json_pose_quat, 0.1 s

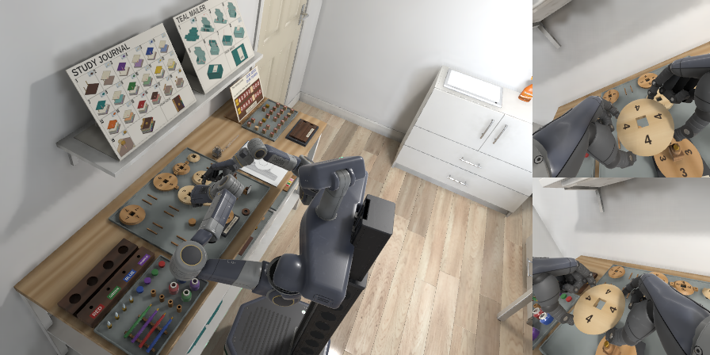R 471 -152 187, 1 69 -73, 100 -1 1, 46, tips 14 5 124, 14 87 125, 6 43 72, -9 40 63, -21 40 57. L 471 -66 189, 1 -21 -98, -100 -1 -1, 44, tips 14 -6 124, 14 -85 125, 6 -44 73, -10 -40 64, -21 -39 58. Base. Camera 106 822 1321, 12 -70 -70, -94 -31 15
{"right": {"position": [0.471, -0.152, 0.187], "rotation": [0.258, -0.657, -0.656, -0.266], "gripper": 0.046, "thumb": [0.014, 0.005, 0.124], "index": [0.014, 0.087, 0.125], "middle": [0.006, 0.043, 0.072], "ring": [-0.009, 0.040, 0.063], "little": [-0.021, 0.040, 0.057]}, "left": {"position": [0.471, -0.066, 0.189], "rotation": [0.069, 0.705, -0.702, 0.079], "gripper": 0.044, "thumb": [0.014, -0.006, 0.124], "index": [0.014, -0.085, 0.125], "middle": [0.006, -0.044, 0.073], "ring": [-0.010, -0.040, 0.064], "little": [-0.021, -0.039, 0.058]}, "base": [0.000, 0.000, 0.000]}

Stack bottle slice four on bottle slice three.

{"right": {"position": [0.431, -0.177, 0.188], "rotation": [0.261, -0.655, -0.658, -0.265], "gripper": 0.044, "thumb": [0.015, 0.005, 0.124], "index": [0.014, 0.086, 0.125], "middle": [0.006, 0.044, 0.072], "ring": [-0.010, 0.040, 0.063]}, "left": {"position": [0.433, -0.092, 0.188], "rotation": [0.070, 0.705, -0.702, 0.077], "gripper": 0.041, "thumb": [0.015, -0.008, 0.124], "index": [0.015, -0.084, 0.125]}, "base": [0.000, 0.000, 0.001]}
